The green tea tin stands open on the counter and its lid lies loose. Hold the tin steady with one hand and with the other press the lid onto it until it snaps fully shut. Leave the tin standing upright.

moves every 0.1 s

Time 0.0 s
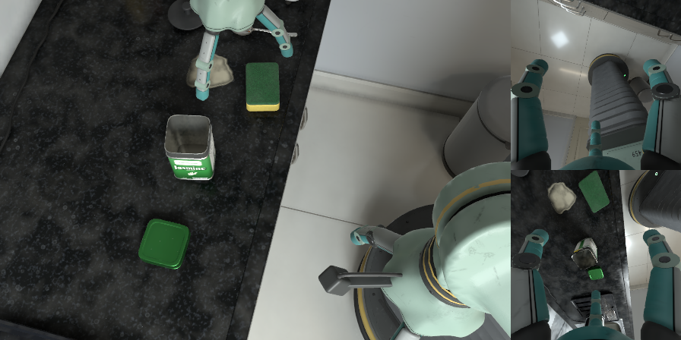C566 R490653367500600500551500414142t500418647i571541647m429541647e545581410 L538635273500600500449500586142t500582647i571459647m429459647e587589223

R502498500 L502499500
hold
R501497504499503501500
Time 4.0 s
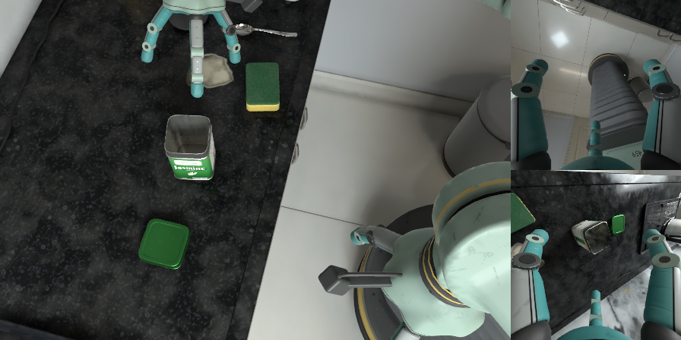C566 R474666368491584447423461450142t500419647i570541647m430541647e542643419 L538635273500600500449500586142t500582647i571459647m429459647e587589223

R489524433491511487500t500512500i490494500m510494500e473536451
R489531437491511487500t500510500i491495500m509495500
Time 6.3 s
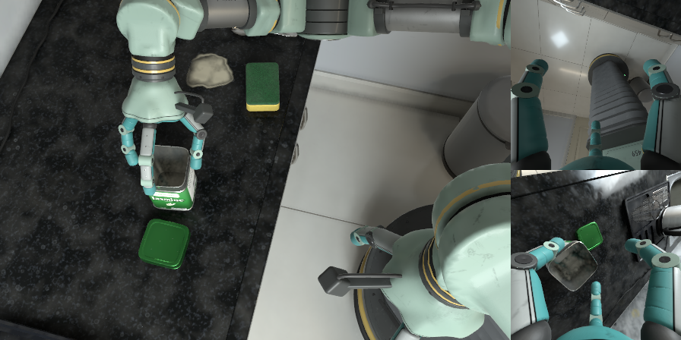C566 R461682332495579439410469468099t500441647i549528647m451528647e528656390 L538635273500600500449500586142t500582647i571459647m429459647e587589224

R502528501
R502523500
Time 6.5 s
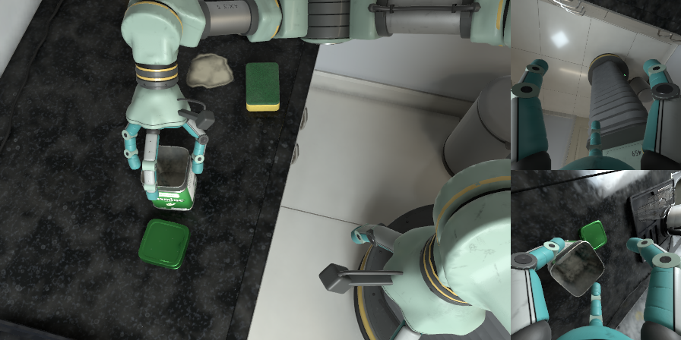C566 R461687332495579439410469468102t500441647i551529647m449529647e529659389 L538635273500600500449500586142t500582647i571459647m429459647e587589224

R502515499
hold
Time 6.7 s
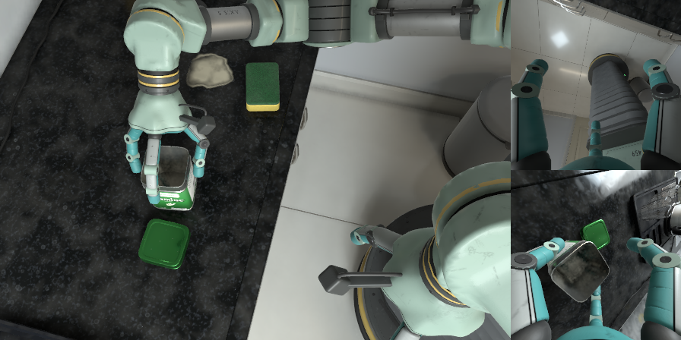C566 R461690332495579439410469468102t500441647i551529647m449529647e530660389 L538635273500600500449500586142t500582647i571459647m429459647e587589223

hold
hold
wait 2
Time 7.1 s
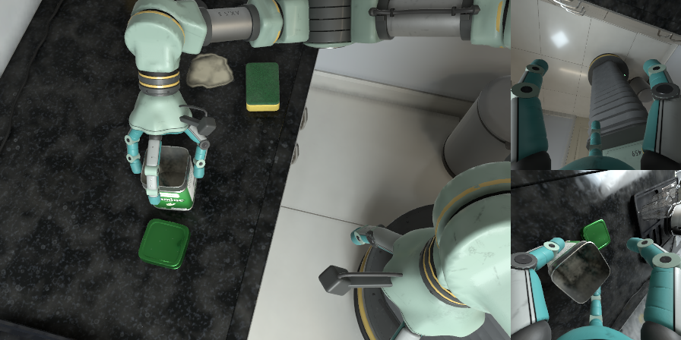C566 R461690332495579439410469468102t500441647i551529647m449529647e530661389 L538635273500600500449500586142t500582647i571459647m429459647e587589223

hold
R502497501
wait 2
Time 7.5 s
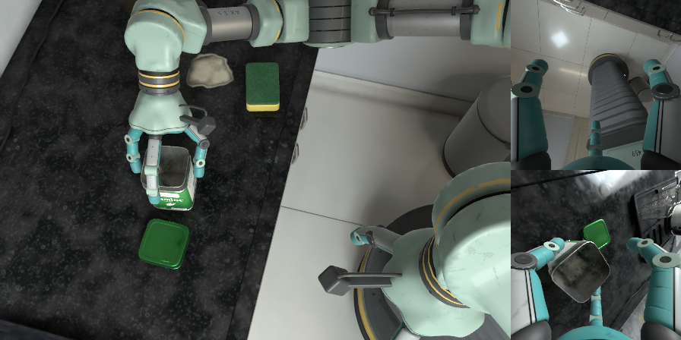C566 R461689332495579439410469468102t500441647i551529647m449529647e530661389 L538635273500600500449500586142t500582647i571459647m429459647e587589223

hold
hold
R502499500t500509500i493496500m507496500
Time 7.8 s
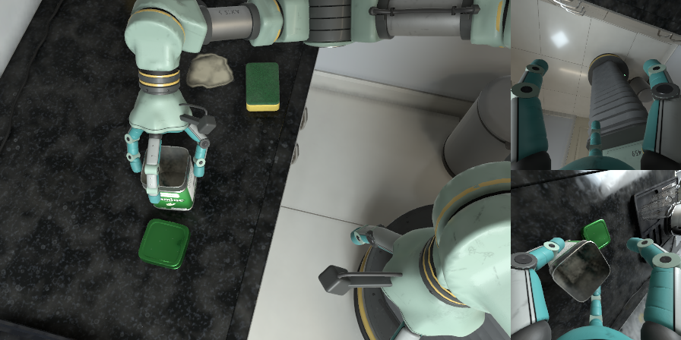C566 R461689332495579439410469468102t500441647i551529647m449529647e530661389 L538635273500600500449500586142t500582647i571459647m429459647e587589223

R502499501t500513500i490494500m510494500
R502500502i490494500m510494500
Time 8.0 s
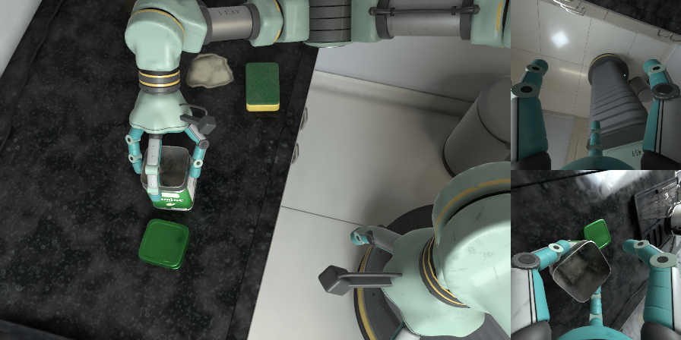C566 R461690332495579439410469468085t500450647i544525647m455526647e530661389 L538635273500600500449500586142t500582647i571459647m429459647e587589223

R502499503i490494500m510494500
R502499502t500492500m500499500
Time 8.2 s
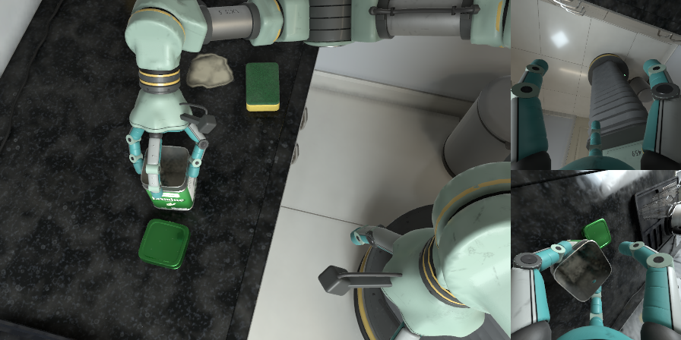C566 R461690333495579439410469468080t500451647i539522647m458526647e530661390 L538635273500600500449500586142t500582647i571459647m429459647e587589223

R502499502t500496499i497498499m504496499
Rt500503499i494497498m507494498
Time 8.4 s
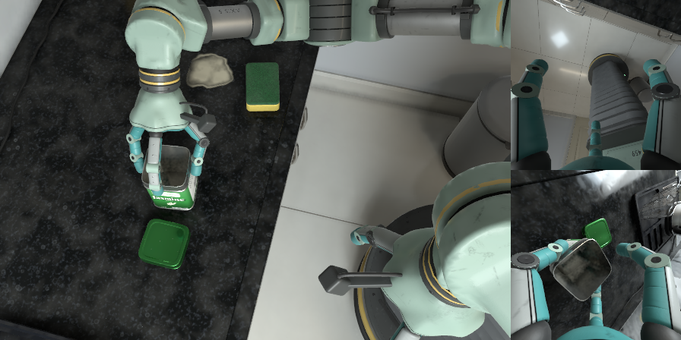C566 R461690333495579439410469468080t500447647i536521646m458524647e530661390 L538635273500600500449500586142t500582647i571459647m429459647e587589223

Rt500509499i492495498m513492498
R503499500
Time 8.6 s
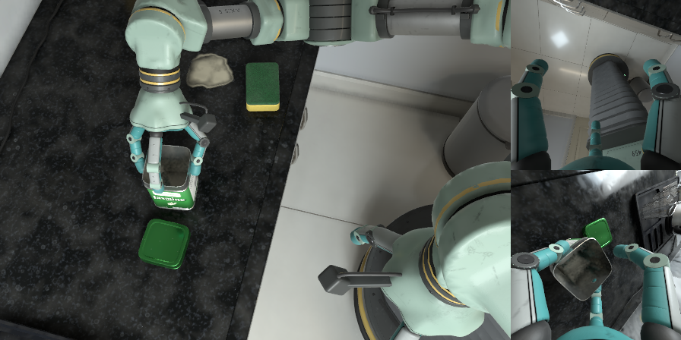C566 R461690333495579439410469468073t500448646i531518645m461524646e530661390 L538635273500600500449500586142t500582647i571459647m429459647e587589223

R503497500t500513499i491495498m515490497
R504492500t500514498i492496498m513489497
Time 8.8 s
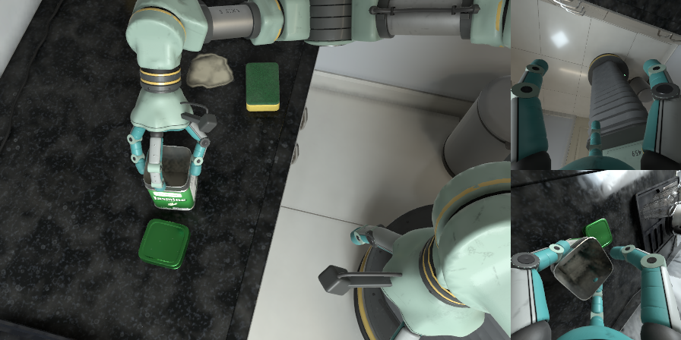C566 R462690333495579439410469468068t500449647i527515644m463525646e530661390 L538635273500600500449500586142t500582647i571459647m429459647e587589223

R506486499500498500500t500514499i494497499m512487497
R512482497500492500500
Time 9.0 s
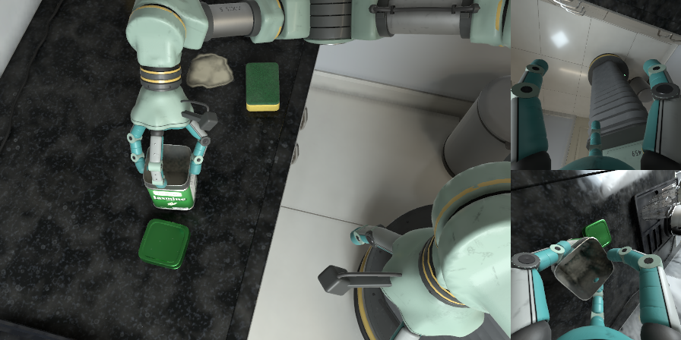C566 R462688333495579439411469467065t500450646i523514643m464526646e530660391 L538635273500600500449500586142t500582647i571459647m429459647e587589223

R519482496500486500500
R527485495500481500500t500512499m511484497
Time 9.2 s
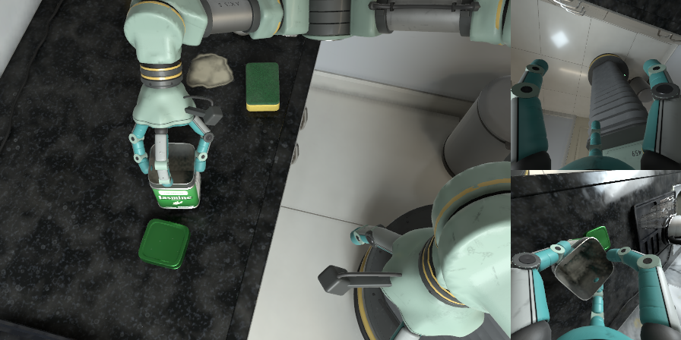C566 R466685333501579439414469459065t500450647i523513644m464526646e530658391 L538635273500600500449500586142t500582647i571459647m429459647e587589223

R532489494500478500500
R534493493500477500500
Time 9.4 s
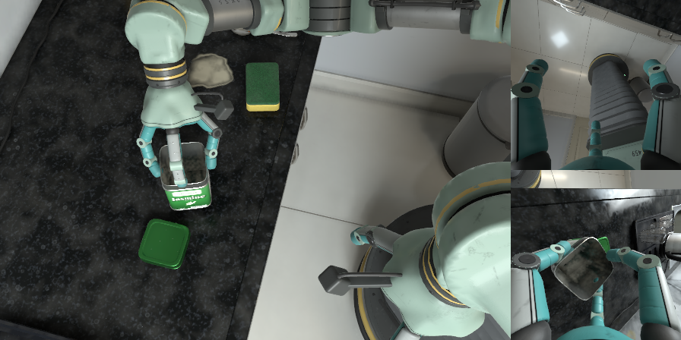C566 R471684331509579439420469449065t500450647i523513644m463526646e529657392 L538635273500600500449500586142t500582647i571459647m429459647e587589223

R535495493500476500500
R535497493500476500500m510484497
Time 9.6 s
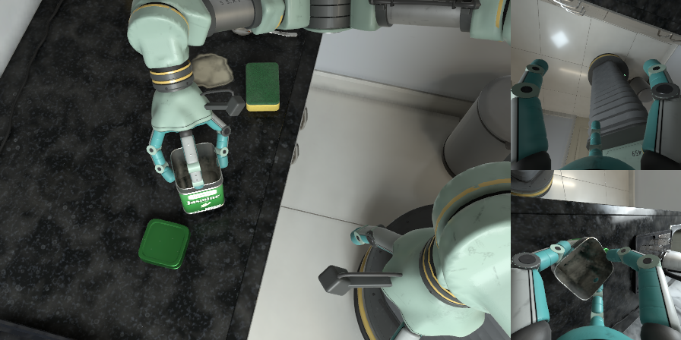C566 R477684330517579441428469438065t500450647i523513644m463525646e529656393 L538635273500600500449500586142t500582647i571459647m429459647e587589223

R536499493500476500500e498498496
R535501493500476500500e498499495
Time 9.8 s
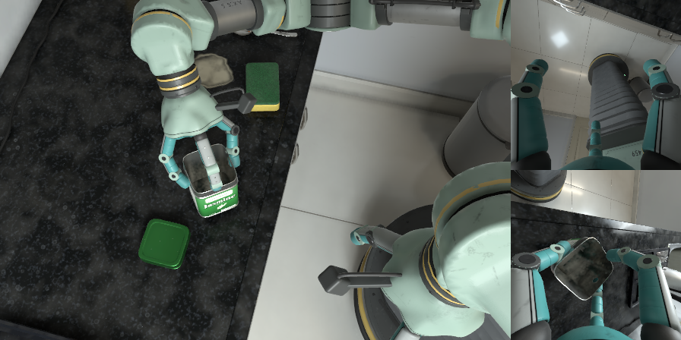C566 R483684329525579444437469428065t500450647i523513644m463525646e529655394 L538635273500600500449500586142t500582647i571459647m429459647e587589223

R534503493500477500500e497499495
R530507493500479499500
